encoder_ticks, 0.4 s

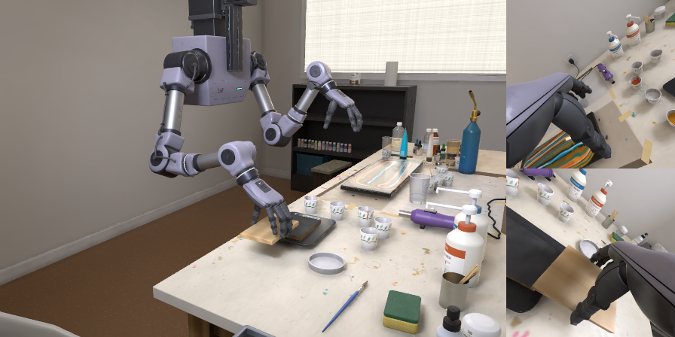R joints 5 27 104 24 -69 6, 513 -403 76, 2 0 -100, 100 1 2, 95, tips 15 -10 124, 25 100 125, 5 100 125, -16 100 122, -37 90 108. L joints 28 -15 124 164 113 171, 510 97 288, 0 0 -100, -100 0 0, 96, tips 15 12 123, 26 -105 124, 5 -106 125, -16 -106 122, -40 -102 103. Torso joints 663. Base. Camera 1033 -1274 510, -53 81 -26, 83 55 -1
2101,2350,3228,2320,1267,2115,95,15,-10,124,25,100,125,5,100,125,-16,100,122,-37,90,108,2362,1879,3458,3911,3337,3992,96,15,12,123,26,-105,124,5,-106,125,-16,-106,122,-40,-102,103,663,0,0,2048

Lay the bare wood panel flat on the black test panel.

2127,2137,3266,2139,1187,2061,80,17,25,128,24,80,127,5,90,125,-16,97,122,-37,90,108,2362,1880,3458,3913,3337,3994,96,15,12,123,26,-105,124,5,-106,125,-16,-106,122,-40,-102,103,663,0,0,2048
